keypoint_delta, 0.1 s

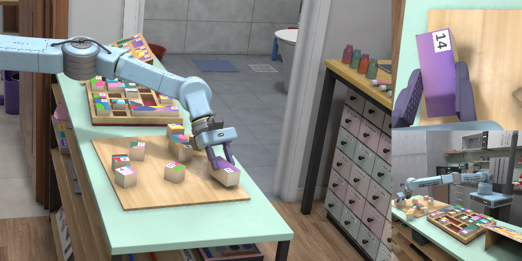R 123 708 1481, 37 75 -56, -83 0 -55, 38. Base. Camera 763, 4 39 92, 100 -10 0

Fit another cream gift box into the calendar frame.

R500467502498500500508500505 B500500500
